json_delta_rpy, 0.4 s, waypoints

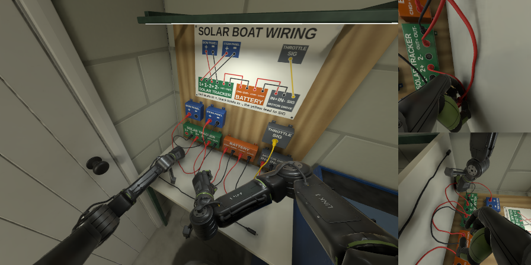R 419 -62 118, 55 -58 -60, 79 60 13, 10, tips 17 29 107, 17 65 108, 6 44 74, -10 40 66, -22 39 59. L 674 126 4, 68 38 -63, -48 88 1, 0, tips 18 -38 106, 20 -52 107, 7 -44 64, -10 -41 57, -21 -40 52. Base. Head -2 39. Camera 109 -3 643, 77 -3 -63, -3 -100 0

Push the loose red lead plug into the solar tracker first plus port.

{"right": {"position": {"x": 0.1, "y": -0.1, "z": -0.1}, "grip": 0.11, "thumb": {"thumb_x": 0.0, "thumb_y": -0.1, "thumb_z": 0.0}, "index": {"index_x": -0.2, "index_y": -0.4, "index_z": 0.0}, "middle": {"middle_x": -0.1, "middle_y": 0.1, "middle_z": 0.2}, "ring": {"ring_x": 0.0, "ring_y": 0.0, "ring_z": -0.1}, "little": {"little_x": 0.6, "little_y": 0.2, "little_z": -0.9}}, "left": {"position": {"x": -5.7, "y": 3.1, "z": 14.7}, "rotation": {"roll": 0.1, "pitch": 0.2, "yaw": -0.4}, "thumb": {"thumb_x": 0.9, "thumb_y": -8.6, "thumb_z": -4.1}, "index": {"index_x": 1.0, "index_y": 8.0, "index_z": -4.0}, "middle": {"middle_x": 0.0, "middle_y": -0.8, "middle_z": -0.8}, "ring": {"ring_x": -0.1, "ring_y": -2.3, "ring_z": -1.5}, "little": {"little_x": 0.1, "little_y": -0.7, "little_z": -0.9}}, "base": {"forward": -0.1, "left": 0.0, "turn_left": 0.0}, "head": {"pan": 0.1, "tilt": -0.1}}
